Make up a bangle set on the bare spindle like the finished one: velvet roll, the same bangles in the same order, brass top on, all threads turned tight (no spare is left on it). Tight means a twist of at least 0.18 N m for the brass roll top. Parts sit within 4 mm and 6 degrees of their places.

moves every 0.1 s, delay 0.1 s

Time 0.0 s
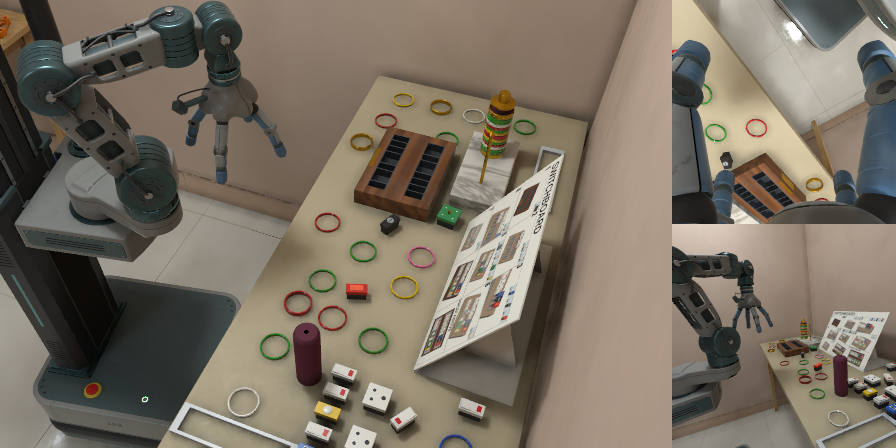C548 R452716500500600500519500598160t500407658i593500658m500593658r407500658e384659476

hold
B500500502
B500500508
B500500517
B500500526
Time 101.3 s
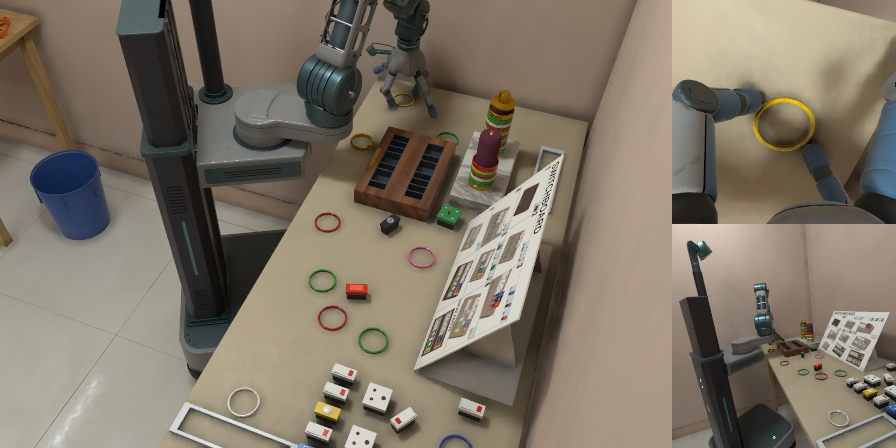C548 R549779623500600500582500557060t500460657i624500639m500539657r376500638e519663583

R500506500t500502499m500497499r502500502
Ri497500502m500496499r505500505
Rt500503499i496500503r506500505
Rt500503500i495500504r504500503
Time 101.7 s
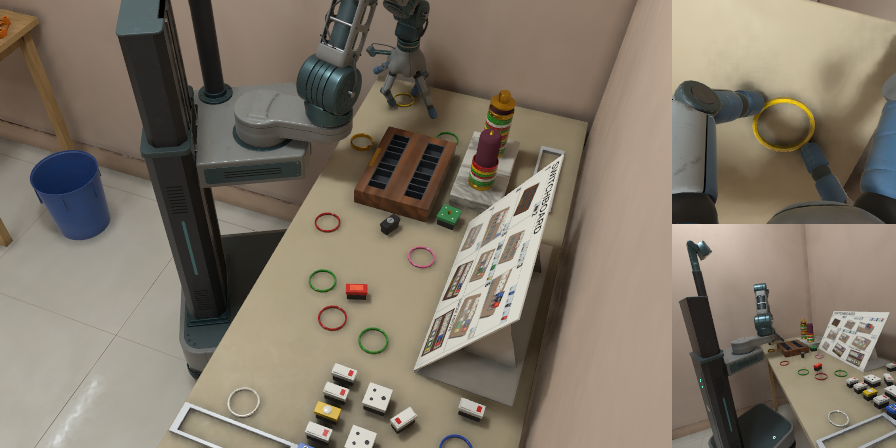C548 R549779624500600500582500557056t500462657i623500639m500537657r377500640e519663583

Ri495500504r503500502
Rr504500503
Ri496500503r504500503
hold
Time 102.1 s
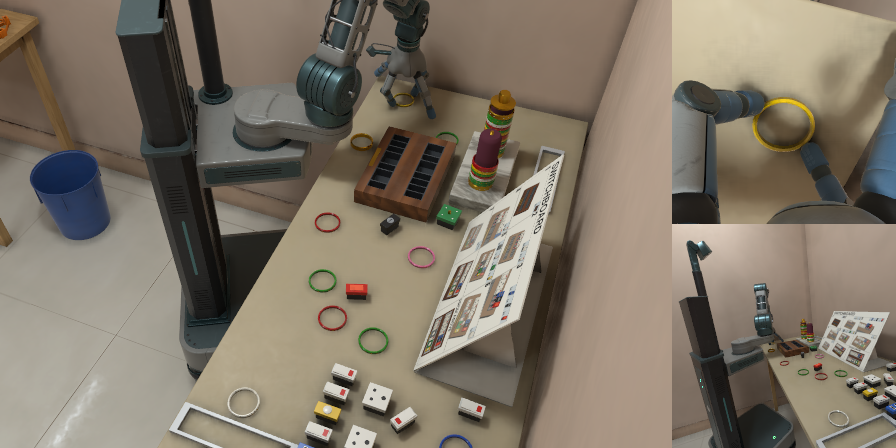C548 R549779624500600500582500557056t500462657i617500644m500537657r384500644e519663583

R499501500i497500502
R499497500
R500493500r501500501
R500488499
R502482496m500496499
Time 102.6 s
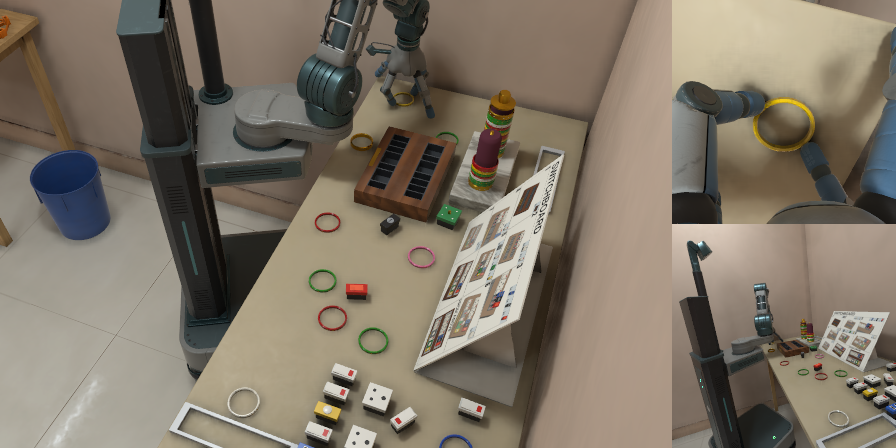C548 R549777624500600500582500557055t500463657i614500646m500537657r386500646e517662581

R505475490
R510467479
R514462469500501500500
R517463462
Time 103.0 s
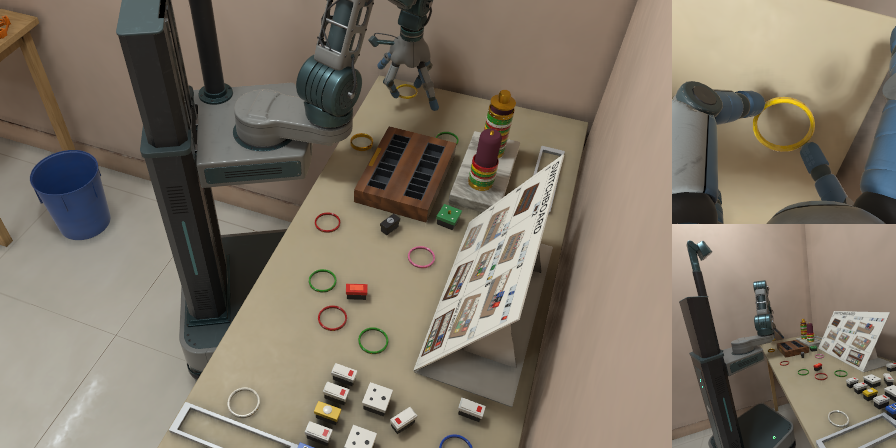C548 R551768619500600500582500557055t500463657i614500646m500537657r386500647e514659574

R519466458
R520469456499501501500
R520470455
R520472454
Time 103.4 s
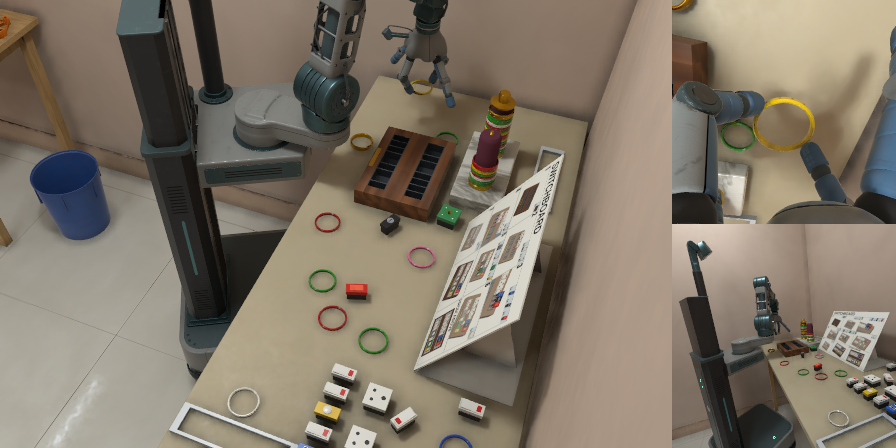C548 R559753602500600501583499556055t500463657i614500646m500537657r386500647e509656560

R521473454
R521474453499501500500
R522476453
R522477452
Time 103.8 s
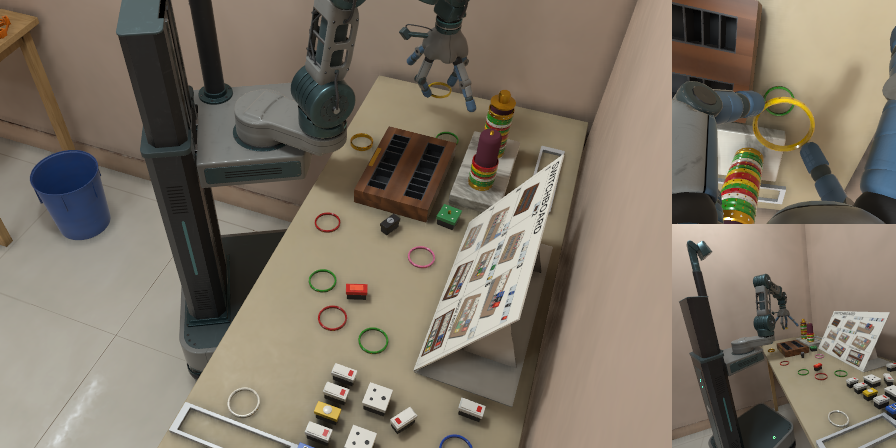C548 R567741582500600500583500556055t500463657i614500646m500537657r386500647e505655551

R522479451500501500500
R522480451
R522481451
R523484450499501500500
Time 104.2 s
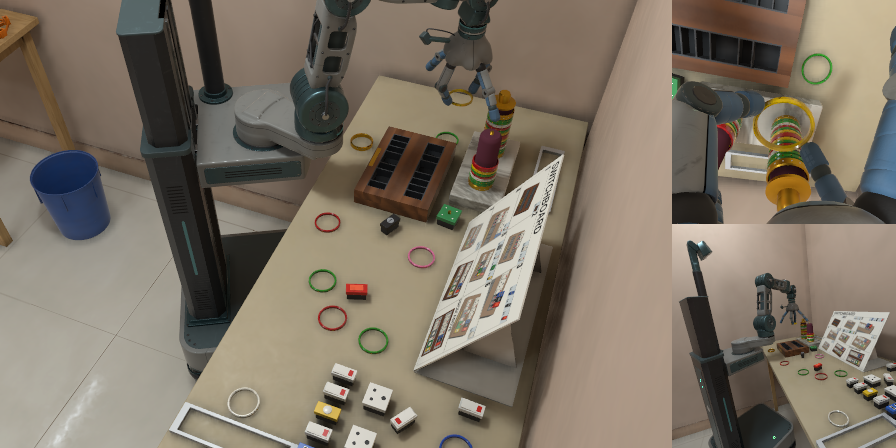C548 R576732561500600501583500555055t500463657i614500646m500537657r386500647e506656545

R523488450
R521494454
R518501461e515508486
R512508473
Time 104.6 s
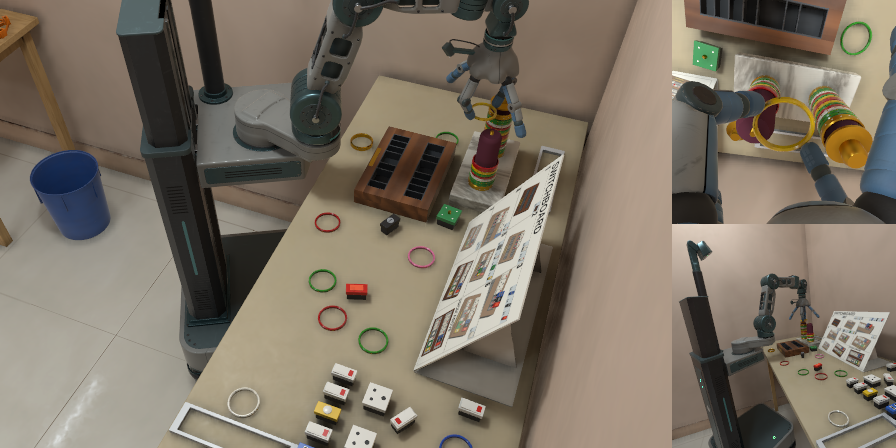C548 R585726540499600501584500555055t500463657i614500646m500537657r386500647e513658540

R507512485
R503508495
hold
hold
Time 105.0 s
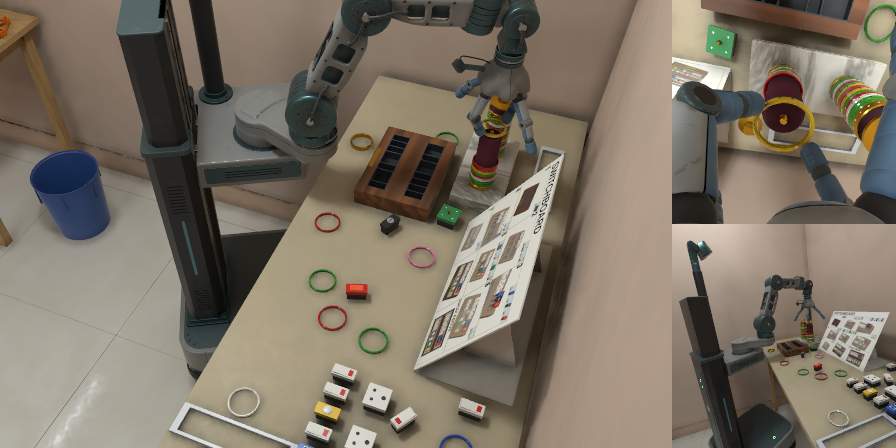C548 R588730532499600500584500554055t500463657i614500646m500537657r386500647e517660537

hold
R500508501
R500515501
R499520501500501500500
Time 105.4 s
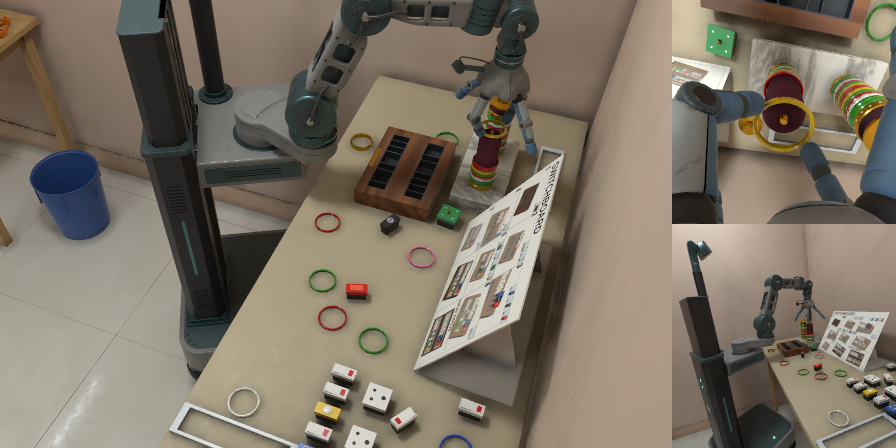C548 R588731532500600500584500554055t500463657i614500646m500537657r386500647e517660537

R500523501
R500530500
R500535500
R499532500
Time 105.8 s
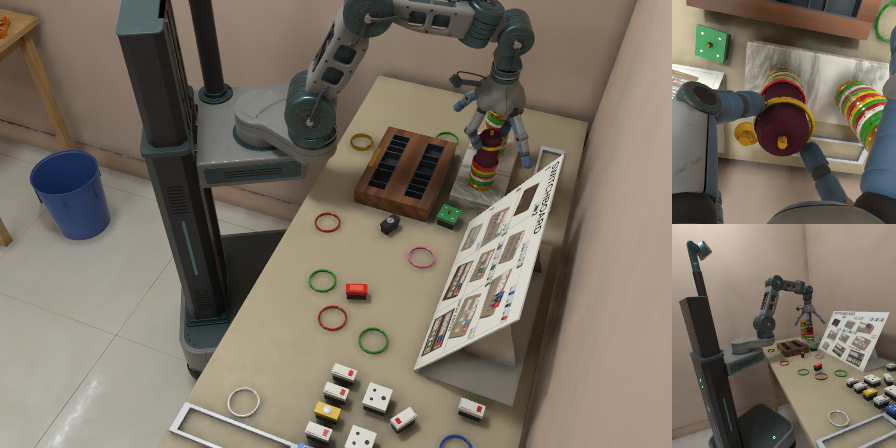C548 R588741533500600500584500554055t500463657i614500646m500537657r386500647e518661536

R500524500m500497500
R500513500t500501500m500499500
R500505500t500499500m500501500
Rt500496500m500503500
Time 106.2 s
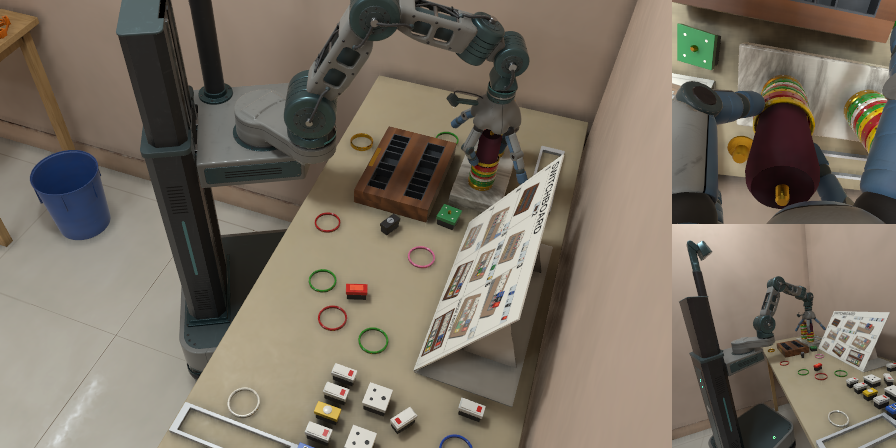C548 R588752533500600500584500554056t500463657i614500646m500537658r386500647e521662536

Rm500504500
Ri501500499r499500499
Rt500499500i506500496r494500496
R500498500t500499500i507500495r492500494
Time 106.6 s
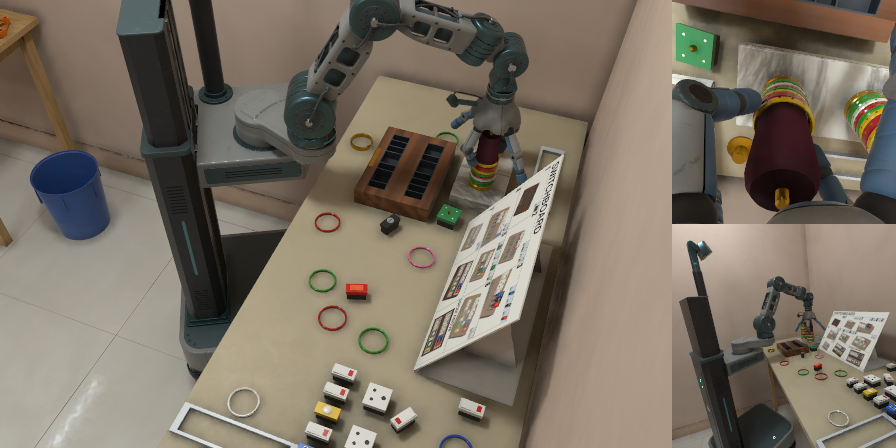C548 R588752533500600500584500554063t500459657i614500646m500541658r386500646e521662536

R500488500i507500495r493500494
R500475500i505500496r495500496
R499463500r497500497
R499456500
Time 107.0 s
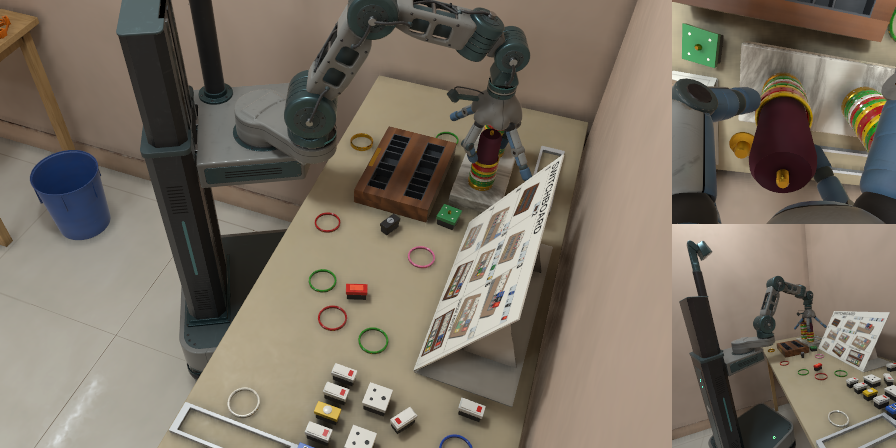C548 R588747533500600500584500554064t500458657i622500640m500542658r378500640e519662536

R495460496i501500499
R488469491500499500500r499500499
R477479483
R467487476500498501500
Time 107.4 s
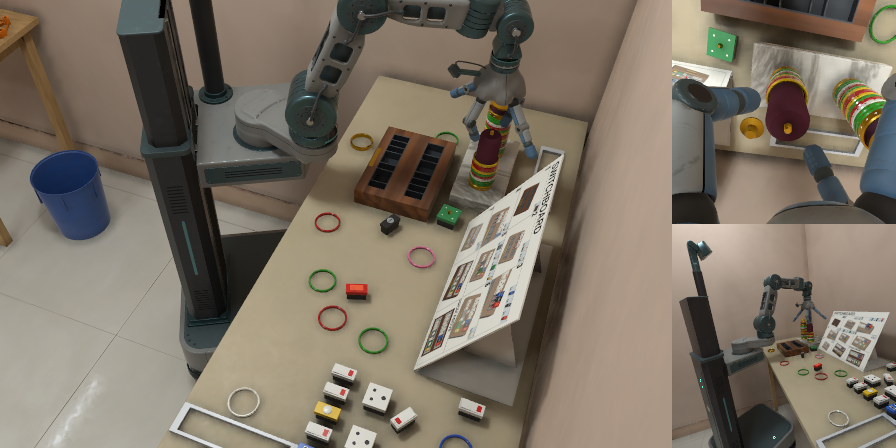C548 R586731531501600500584499554064t500458657i624500638m500542658r377500639e514659536

R461495470e464494485
R457502467500498501500
R455507466500498500500
R456510468500498500500
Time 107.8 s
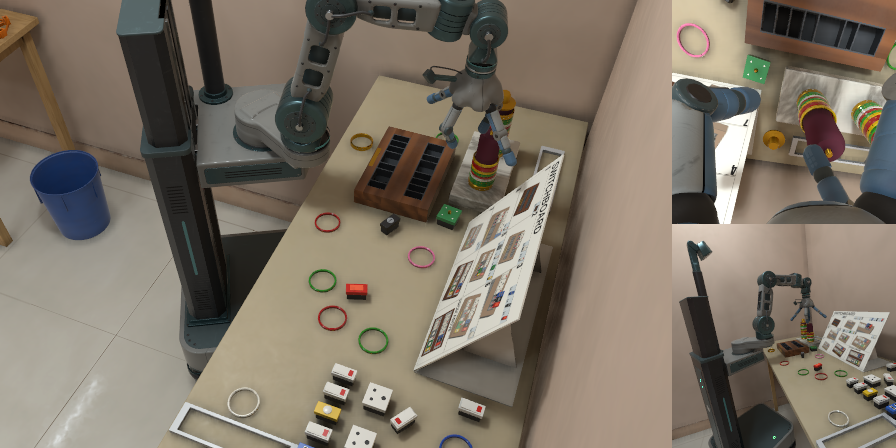C548 R568728517500600500582500557064t500458657i624500638m500542658r376500638e495655530

R456513468
R456515467500499501500
R457516468500498501500
R457517469500498501500
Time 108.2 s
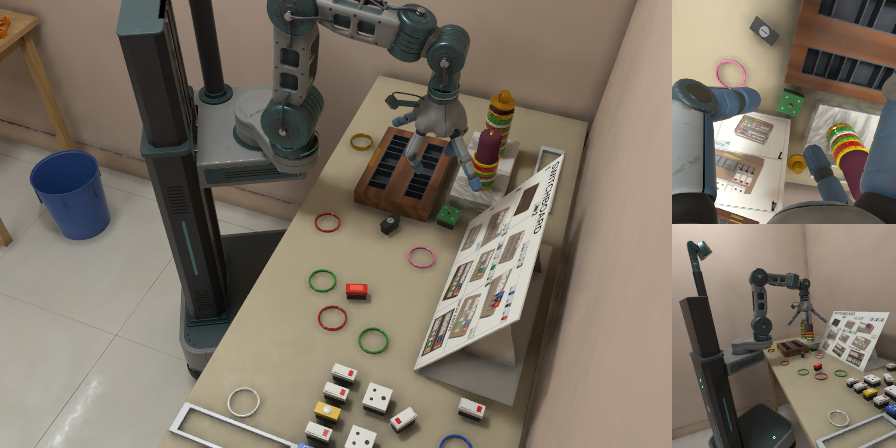C548 R551733506501600500581499558064t500458657i624500638m500542658r376500638e483655528

R458519469500498501500
R458520468500498500500
R458520468499498500500
R458521469
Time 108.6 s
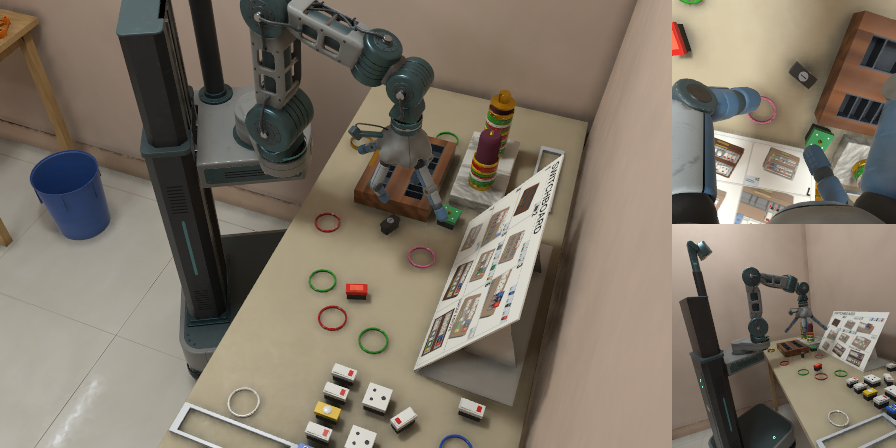C548 R531742491500600501579499561064t500458657i624500638m500542658r376500638e470654525

R459523470500499501500
R459524470500498500500
R459525470
R460525471499499500500e490501484
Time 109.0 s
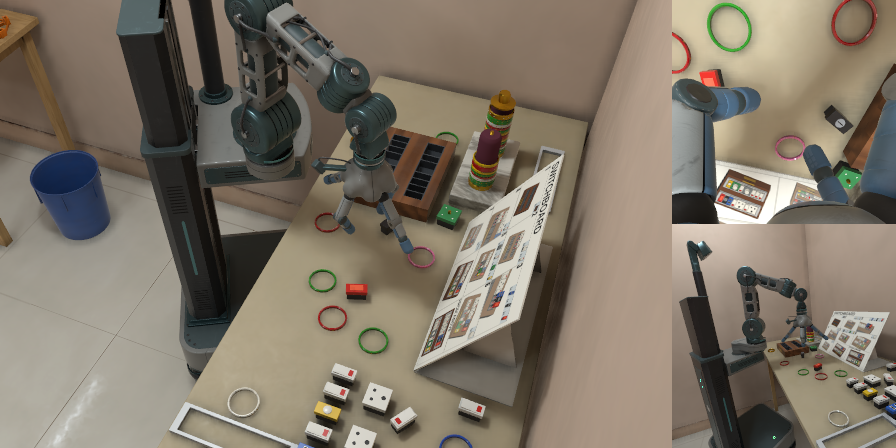C548 R515751480500600501577499563064t500458657i624500638m500542658r376500638e467654523

R462527472499498501500
R465528474
R474525481
R484519488
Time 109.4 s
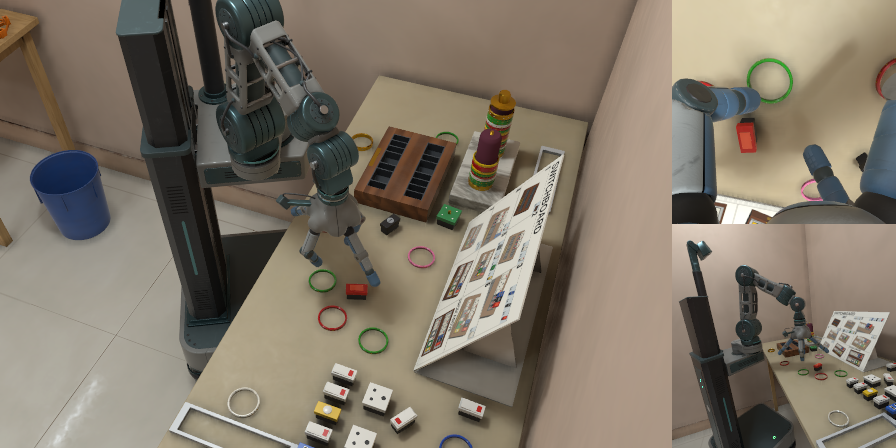C548 R497764467500600501576500565064t500458657i624500638m500542658r376500638e464656513

R492510494
R498503498
hold
hold
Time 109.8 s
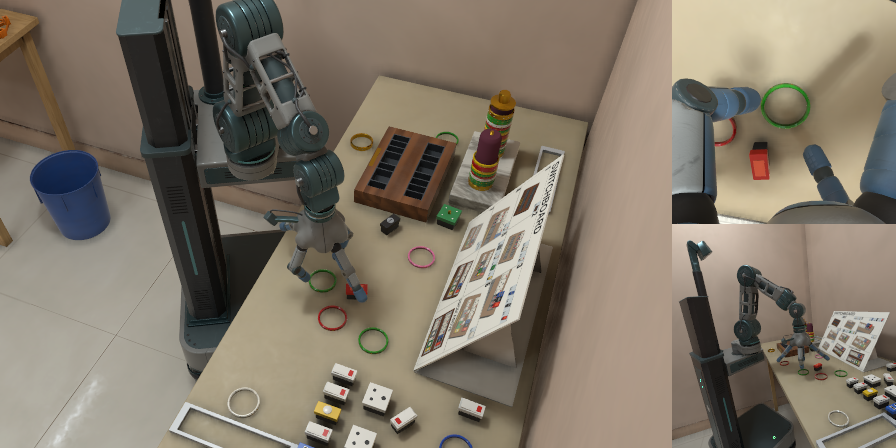C548 R494768465500600500576500565064t500458657i624500638m500542658r376500638e464656511

R501510501500498500500t500502500m500496499
R501521502500497500500i498500502m500495499r502500502
R501524502i499500500m500497500r501500500
R500520501500499500500i500500499m500501500r500500499
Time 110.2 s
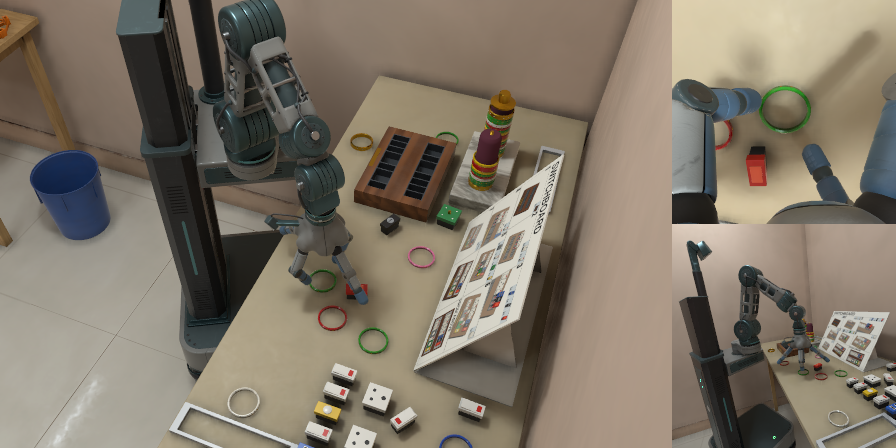C548 R494772465500600500574500567060t500460657i624500639m500539657r376500639e466657509

R500516501
R500512500t500505500m500496500
R500508500m500496500
R500505500
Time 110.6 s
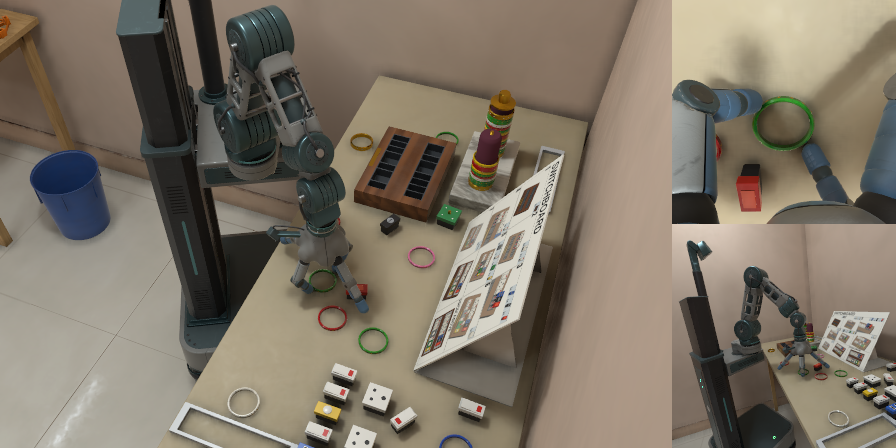C548 R494779465499600500574500567059t500461657i624500638m500539657r376500638e469659504

R500506501t500502499i499500501m500497499
Ri496500503r503500502
Ri496500504m500496499r504500503
Ri495500504r505500504
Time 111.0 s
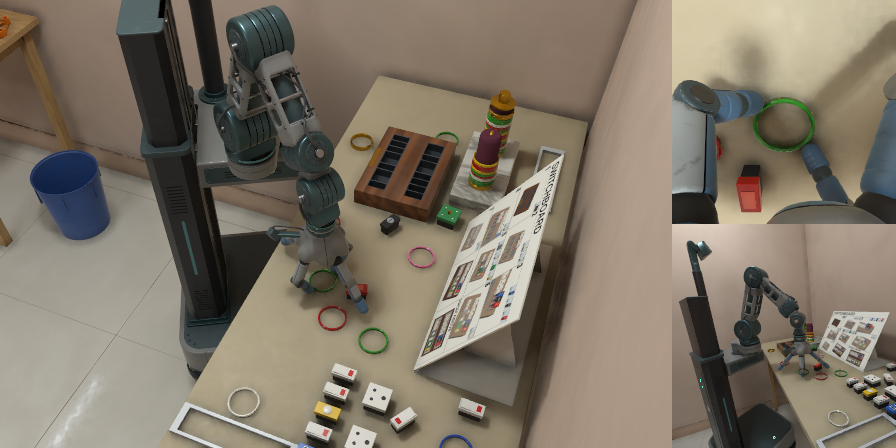C548 R494779465500600500574500567058t500462657i622500640m500538656r378500640e469659504

Ri494500505r505500504
hold
Ri496500503r504500503
R500504500
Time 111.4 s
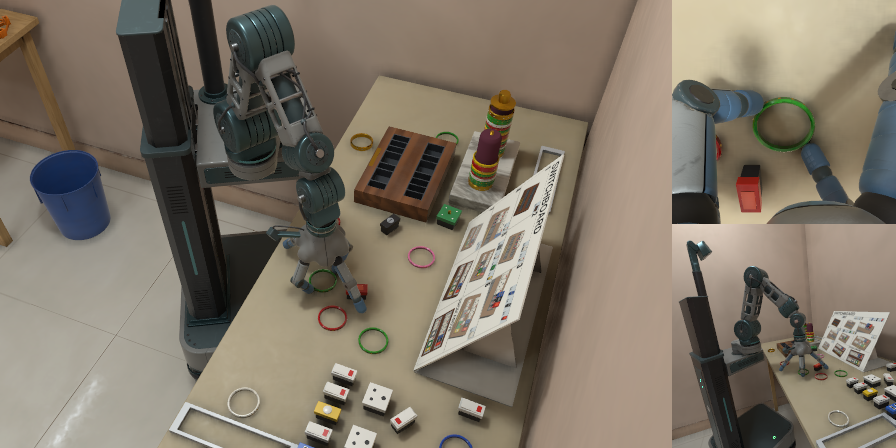C548 R495779466500600500574500567058t500461657i615500645m500538656r383500644e469659504

R500501500r503500502
R499496500
R499492500m500497500
R500489501
R502483501
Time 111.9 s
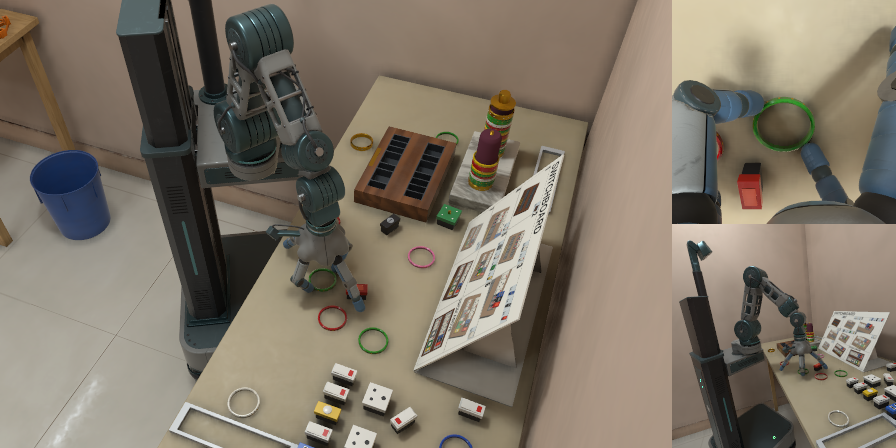C548 R494778466500600500574500567057t500462657i614500646m500538657r386500646e468658505

R504474502
R510464507500501500500
R517458513
R524458518500502500500
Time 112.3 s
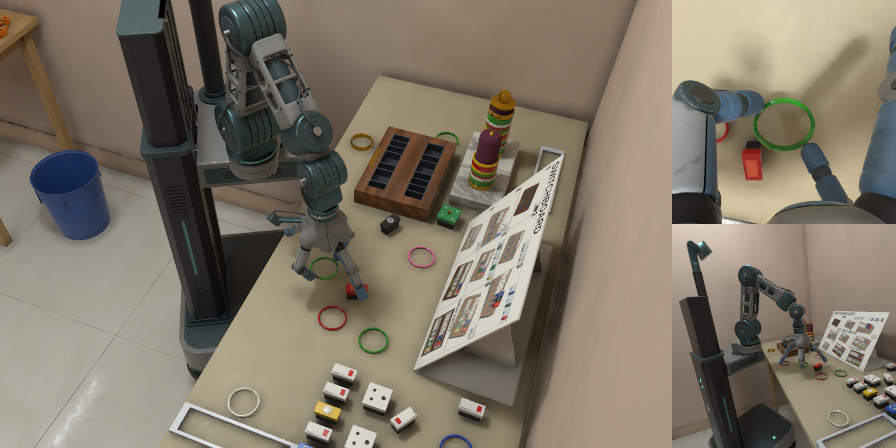C548 R496767467500600500574500567057t500462657i614500646m500538657r386500646e465656512

R529461522
R534466525501502500500e500499515
R537470527501503500500e504500510
R539473528
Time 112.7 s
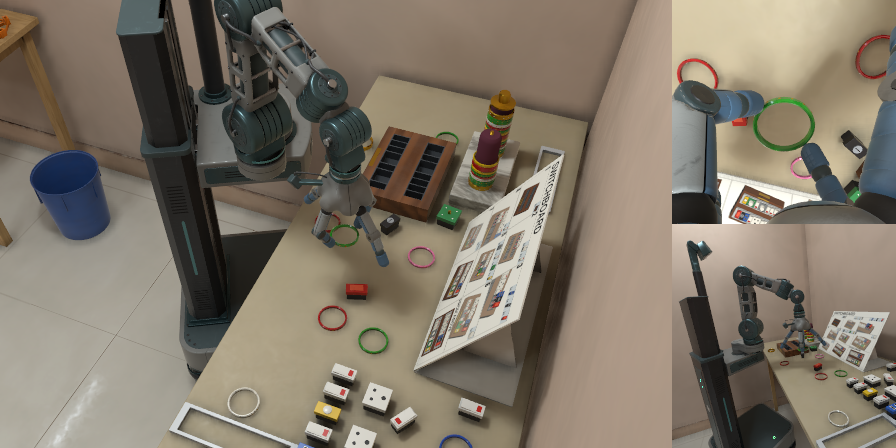C548 R508751475500600499576500565057t500462657i614500646m500538657r386500646e463654523

R541475530501502500500
R542478530501502500500
R541481530501502500500
R541483531501502500500
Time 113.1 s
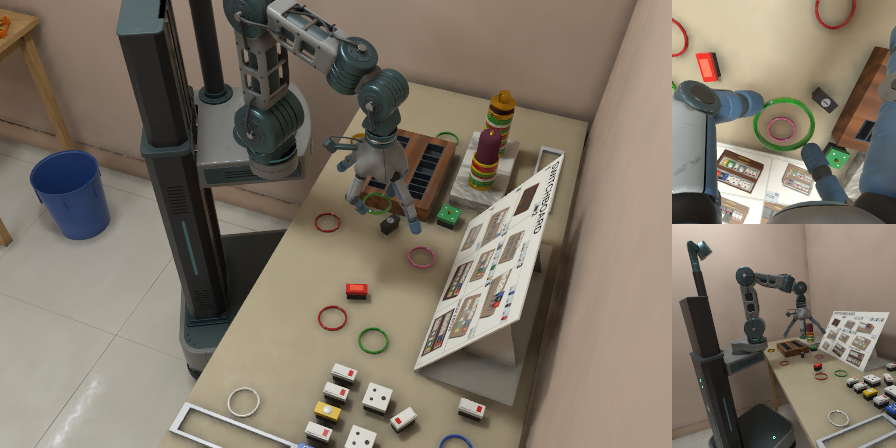C548 R525740487500600500578500562057t500462657i614500646m500538657r386500646e467654526

R542484531500502500500
R543486531500502500500
R543487532
R543489532501502500500
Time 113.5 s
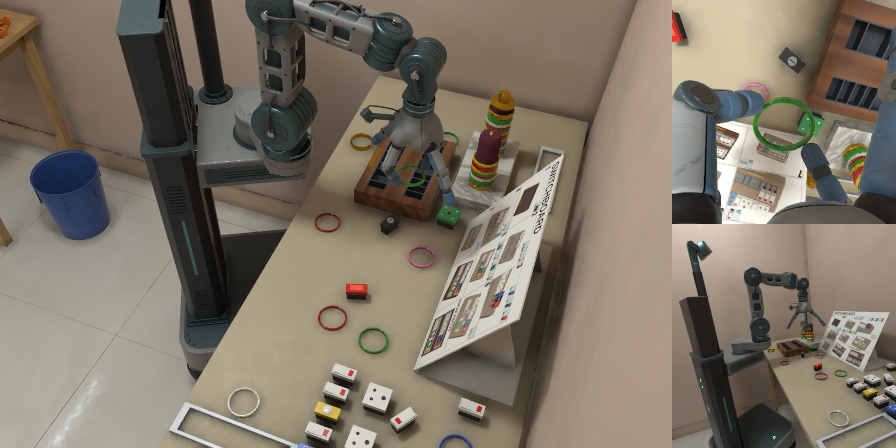C548 R545732502499600500581501559057t500462657i614500646m500538657r386500646e481654528

R543490532
R544492531500502499500
R543493532500502499500
R543495532500502499500
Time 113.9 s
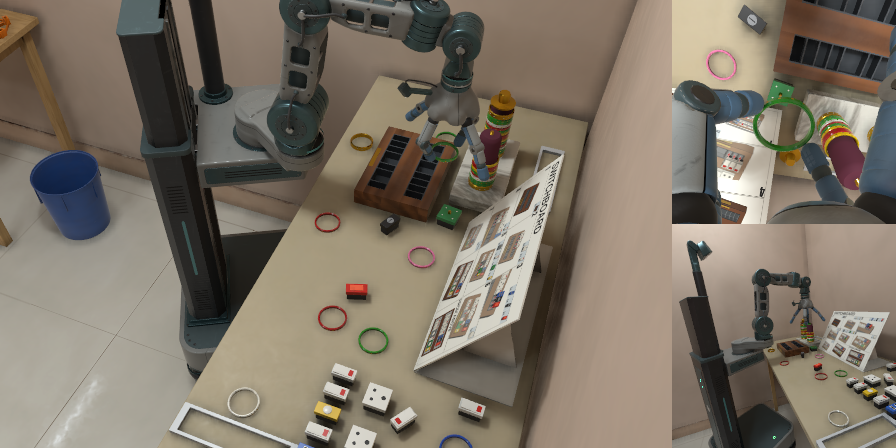C548 R562728513499600500582500557057t500462657i614500646m500538657r386500646e492655530

R543497532500502500500
R542500531500502500500
R538503528
R528507520500501499500
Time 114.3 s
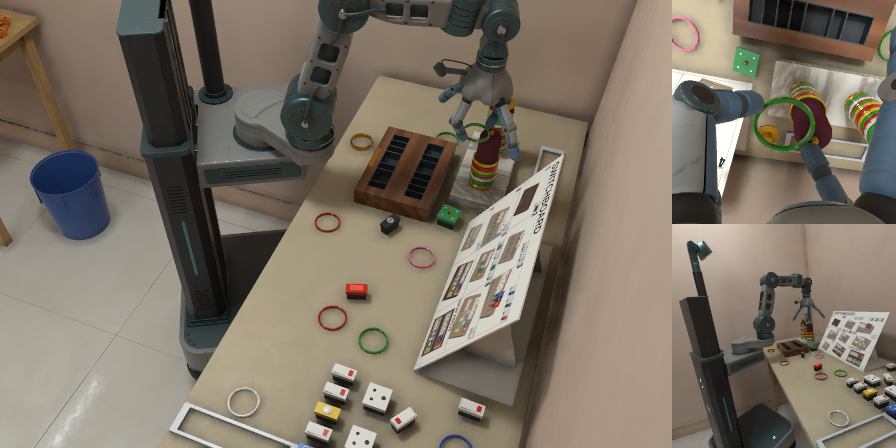C548 R580727527499600500584501554057t500462657i614500646m500538657r386500646e509658535

R517509512
R507506505
hold
hold
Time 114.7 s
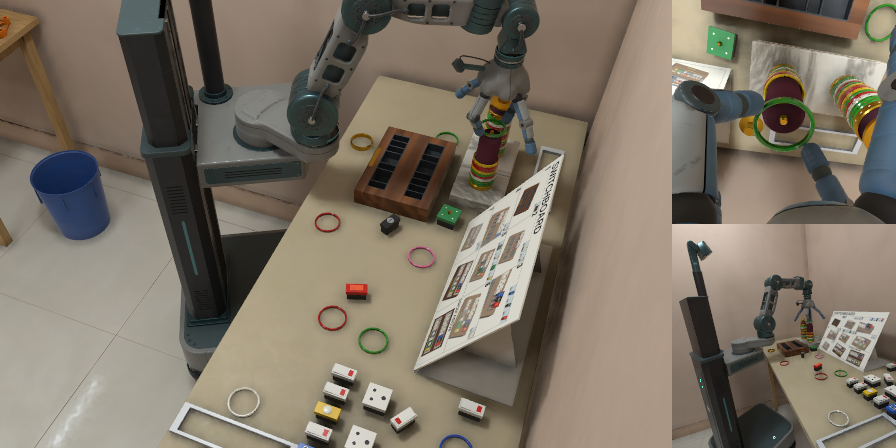C548 R588730533499600500584501554057t500462657i614500646m500538657r386500646e517660538

hold
hold
R500506500
R500513499e500502495
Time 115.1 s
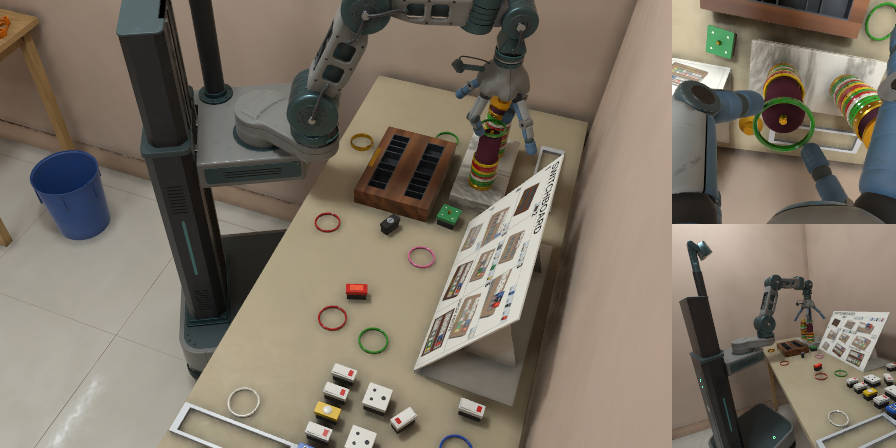C548 R588730533500600500584500554057t500462657i614500646m500538657r386500646e517660538

R500518499
R500521499
R500527501
R500532501
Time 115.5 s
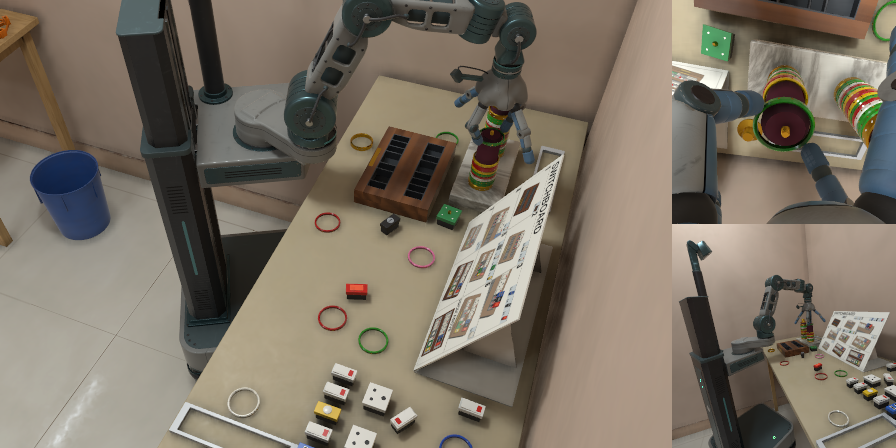C548 R588737532499600500584500554057t500462657i614500646m500538657r386500646e518661536

R500529500
R500521500t500501500
R499512500m500499500
R499505500t500499500m500501500
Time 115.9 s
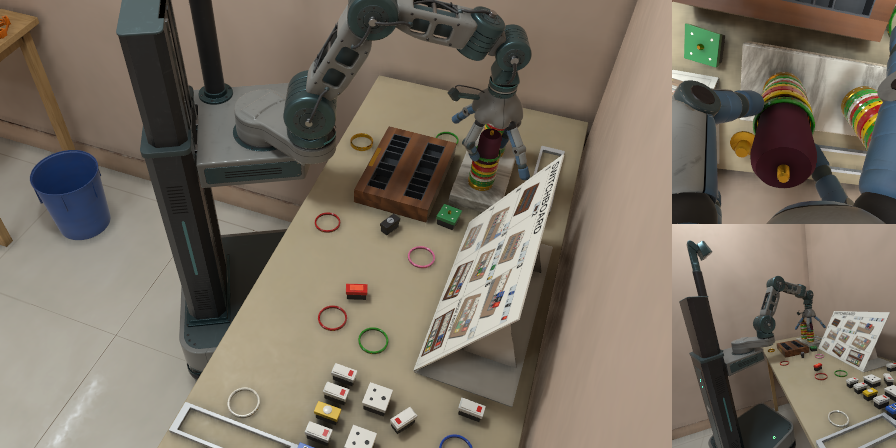C548 R589749532500600500584500554057t500462657i614500646m500538657r386500646e520662536

R500501500t500498500m500503500
Rt500498500
Ri502500498r498500498
Rt500499500i506500495m500501500r494500496
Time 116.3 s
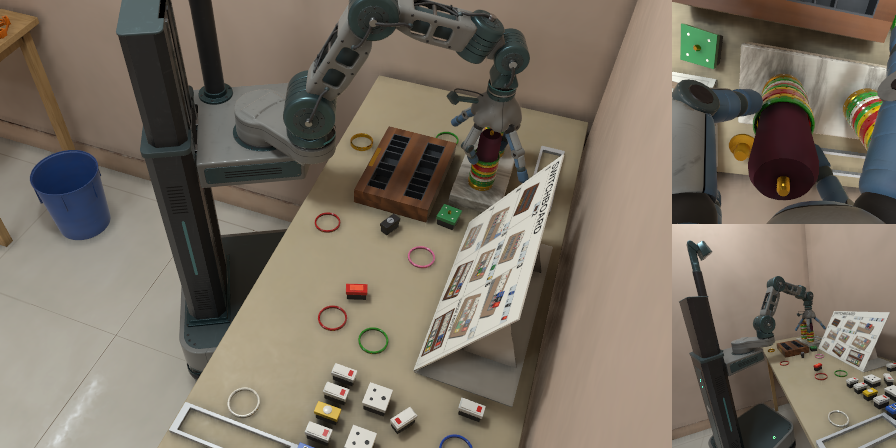C548 R588750532500600500584500554061t500460657i614500646m500540657r386500646e520662536

R500498500t500499500i508500494m500501500r492500494
R500487500t500499500i507500495r493500495
R500474500i504500496r496500496
R499463500t500499500i502500498
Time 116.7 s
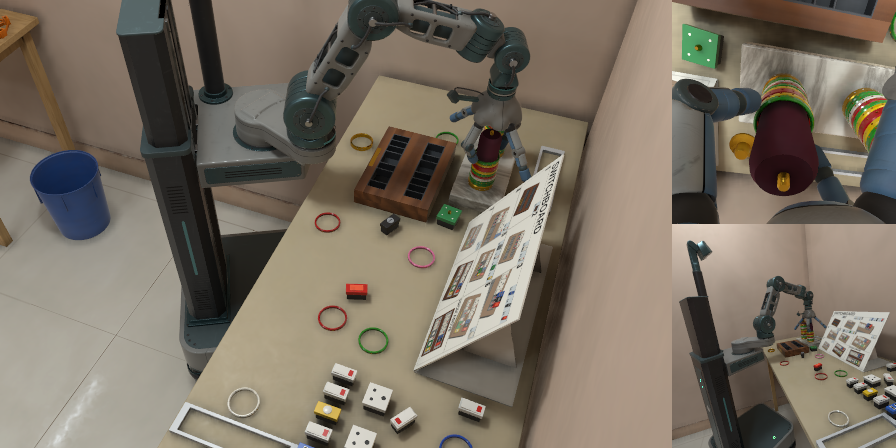C548 R588748532500600500584500554063t500459657i622500640m500541657r379500641e519662536

R497458499r499500499
R491463497i501500499
R482472495
R468483491500499500500
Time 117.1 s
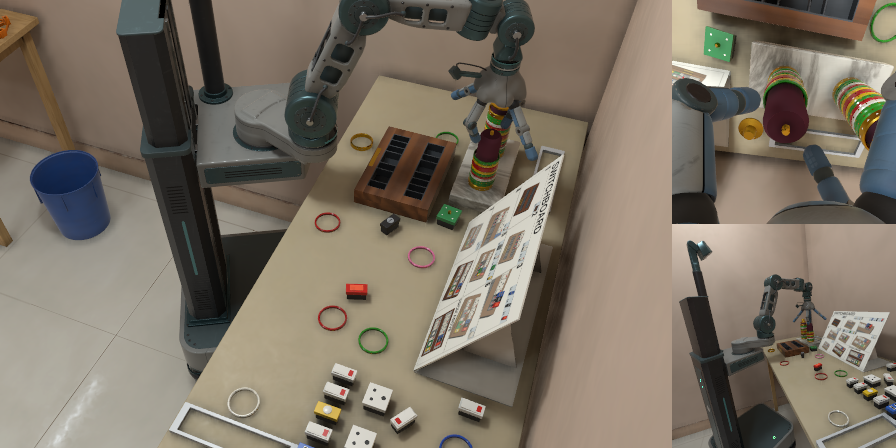C548 R587732532500600500584500554064t500458657i623500639m500542657r376500638e515659537

R457492488
R449502485
R447509484
R447514484e452497489
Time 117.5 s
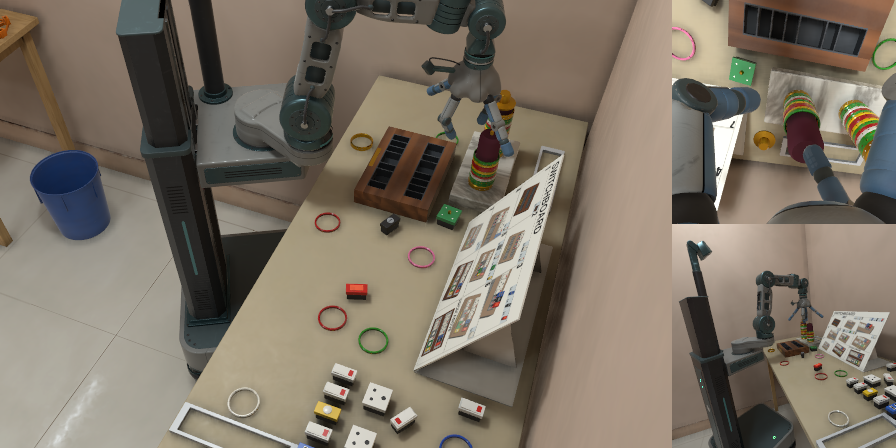C548 R570728527501600500584499555065t500458657i624500638m500542657r376500638e498655534

R447517485500499501500
R447520485
R449521486
R450523486
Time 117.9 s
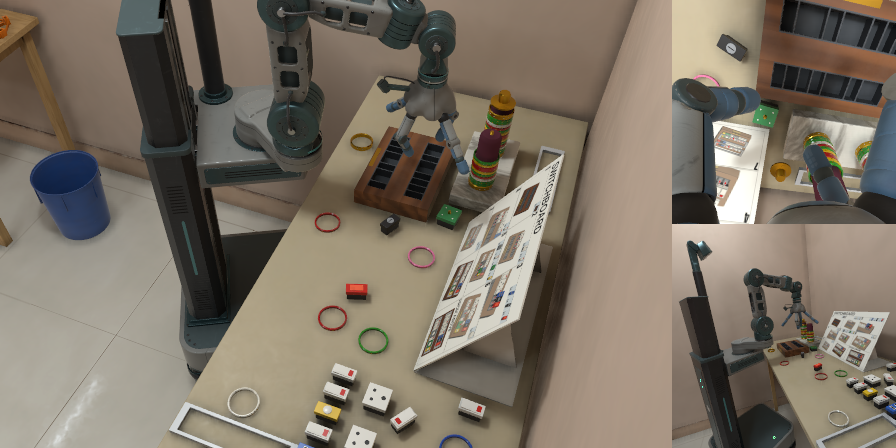C548 R547735521501600500583500555065t500458657i624500638m500542657r376500638e477654531

R450524485501499501500
R450526485
R451527486e464502495
R452528487e467500491
